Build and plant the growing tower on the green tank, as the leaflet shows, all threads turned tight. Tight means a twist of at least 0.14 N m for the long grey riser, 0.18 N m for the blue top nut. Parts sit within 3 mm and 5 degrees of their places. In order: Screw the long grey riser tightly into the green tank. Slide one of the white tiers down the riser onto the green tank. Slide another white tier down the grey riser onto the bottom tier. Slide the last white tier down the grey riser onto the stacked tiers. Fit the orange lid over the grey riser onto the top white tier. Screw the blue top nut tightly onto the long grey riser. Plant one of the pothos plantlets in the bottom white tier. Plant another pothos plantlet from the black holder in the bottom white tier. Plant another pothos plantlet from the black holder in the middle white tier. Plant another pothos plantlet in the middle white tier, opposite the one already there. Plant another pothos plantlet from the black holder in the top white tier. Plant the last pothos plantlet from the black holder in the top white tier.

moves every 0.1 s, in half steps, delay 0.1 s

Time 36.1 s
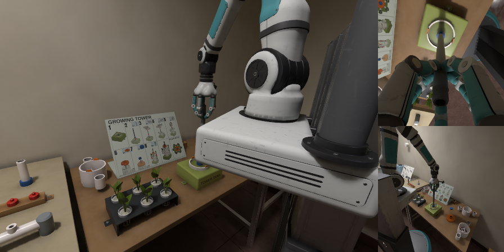C518 R520547442500600500508500400016t500484646i514495646m509512647r490513647l484495646e549413376

R502498500500600500500r514480485
R502498500500604500500
R502498500500604500500i479508486m485481484
R502498502500604500500
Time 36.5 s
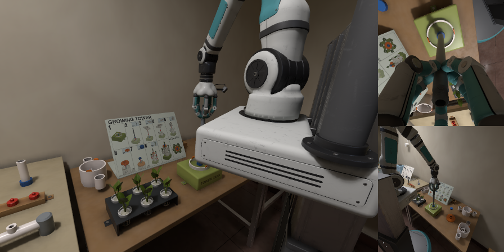C518 R520548441500600500436500423015t500485646i514495646m509512646r491513646l485495646e549413376

R502498502500606500500
R502498502500606500500
R502498502500604500500
R502498502500604500500m484480484r513479485
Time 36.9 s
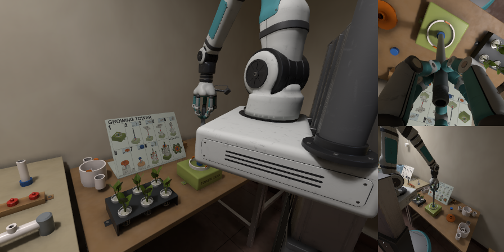C518 R520548441500600500400500490015t500485646i514496646m509512646r491513646l485495646e549413376

R502498502500606500500
R502498502500606500500
R504498502500606500500
R504498502500604500500
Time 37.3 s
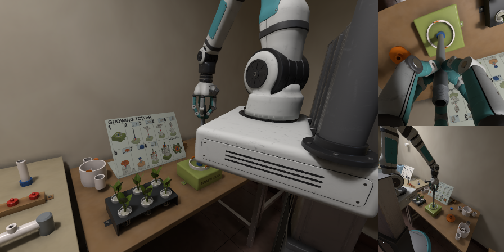C518 R519548441500600499417500556015t500485646i514496646m509512647r491513646l485495646e548413376

R504498502500604500500
R504498500500606498500
R504498500500606498500
R504498500500604500500
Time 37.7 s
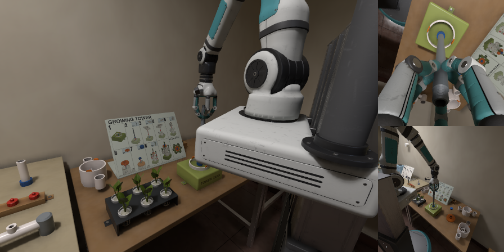C518 R519548441500600499481501598015t500485646i514495646m509512647r491513646l485495646e548413376

R504498500500604500500
R504498500500606500500
R504498500500606500500
R504498500500604500500
